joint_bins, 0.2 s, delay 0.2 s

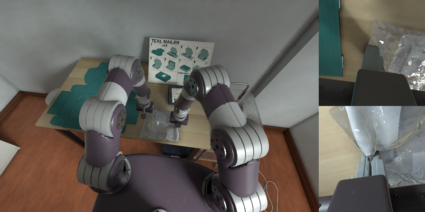R joints -26 39 29 98 0 14 -152, 386 -32 767, 0 0 -100, 3 100 0, 6. L joints -3 41 32 89 0 18 2, 439 167 753, 0 0 -100, -2 -100 0, 0. Torso joints 669. Base. Camera 11 12 1533, 54 9 -83, 17 -99 0

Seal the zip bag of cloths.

128 127 128 129 128 127 129 11 128 120 128 134 128 130 128 0 128 128 128 128
